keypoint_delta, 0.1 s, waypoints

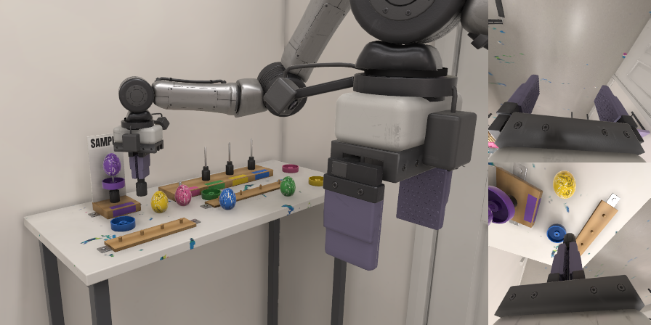R -232 268 950, 0 100 0, 98 0 -19, 5. L 113 135 321, -1 100 0, 73 1 69, 94. Base. Camera 396, 0 25 97, 100 0 0

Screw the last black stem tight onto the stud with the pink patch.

R512497554505501498496501500 L500500500 B500500500
